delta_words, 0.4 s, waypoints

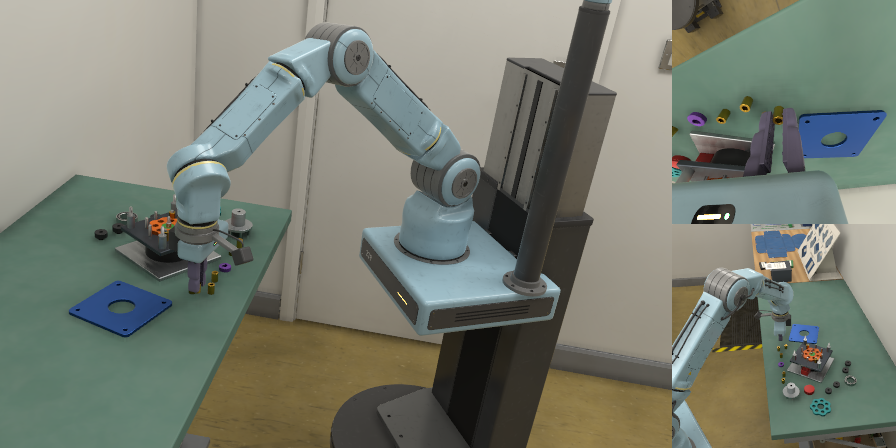R -163 649 1061, 0 100 1, -30 1 -95, 11. Base. Camera 692, 5 44 90, 99 -11 0

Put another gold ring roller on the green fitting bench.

R right 1 down 23 near 1 tipaway 0 close 3 B500500500
